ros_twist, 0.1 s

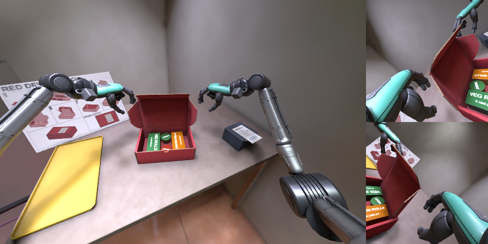R 641 -215 1016, 31 25 -92, 73 56 40, 44, tips 15 18 124, 23 76 125, 6 76 125, -10 40 66, -22 39 59. L 664 130 1018, 29 -27 -92, -68 62 -39, 45, tips 15 -17 125, 24 -76 125, 7 -77 126, -10 -40 66, -22 -39 59. Base. Head -10 26. Camera 167 -16 1272, 80 -16 -58, -17 -98 3

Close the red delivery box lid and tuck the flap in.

right_twist: {linear: {x: 0.005, y: 0.000, z: 0.000}, angular: {x: 0.00, y: 0.00, z: 0.00}}
right_gripper: {position: 0.043}
right_thumb: {thumb_x: 0.000, thumb_y: 0.000, thumb_z: 0.000}
right_index: {index_x: 0.000, index_y: 0.000, index_z: 0.000}
right_middle: {middle_x: 0.000, middle_y: 0.000, middle_z: 0.000}
right_ring: {ring_x: 0.000, ring_y: 0.000, ring_z: 0.000}
right_little: {little_x: 0.000, little_y: 0.000, little_z: 0.000}
left_twist: {linear: {x: 0.000, y: 0.000, z: 0.000}, angular: {x: 0.00, y: 0.00, z: 0.00}}
left_gripper: {position: 0.045}
left_thumb: {thumb_x: 0.000, thumb_y: 0.000, thumb_z: 0.000}
left_index: {index_x: 0.000, index_y: 0.000, index_z: 0.000}
left_middle: {middle_x: 0.000, middle_y: 0.000, middle_z: 0.000}
left_ring: {ring_x: 0.000, ring_y: 0.000, ring_z: 0.000}
left_little: {little_x: 0.000, little_y: 0.000, little_z: 0.000}
cmd_vel: {linear: {x: 0.000, y: 0.000}, angular: {z: 0.00}}
head: {pan: 0.00, tilt: 0.00}
